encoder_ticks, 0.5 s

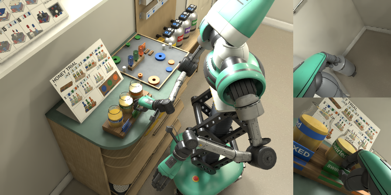R joints 28 4 -67 89 -38 -105 93, 451 -9 850, 34 -24 -91, 72 -56 42, 0, tips 19 55 117, 22 66 126, 4 68 125, -9 33 68, -20 34 62. L joints -24 40 34 133 29 -87 38, 350 454 970, -1 1 -100, -82 -57 0, 96, tips 15 12 123, 21 -106 124, 4 -106 125, -12 -107 122, -28 -104 102. Torso joints 319. Base. Camera 448 1001 2083, -3 -67 -74, -100 5 -1
2366,2091,1289,3060,1618,858,3103,0,19,55,117,22,66,126,4,68,125,-9,33,68,-20,34,62,1779,2507,2436,3558,2379,1060,2475,96,15,12,123,21,-106,124,4,-106,125,-12,-107,122,-28,-104,102,319,0,0,2048

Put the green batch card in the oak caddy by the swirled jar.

2365,2091,1291,3059,1622,860,3103,17,16,38,124,22,70,126,4,71,125,-10,33,67,-19,34,62,1779,2507,2436,3558,2379,1060,2475,96,15,12,123,21,-106,124,4,-106,125,-12,-107,122,-28,-104,102,319,0,0,2048
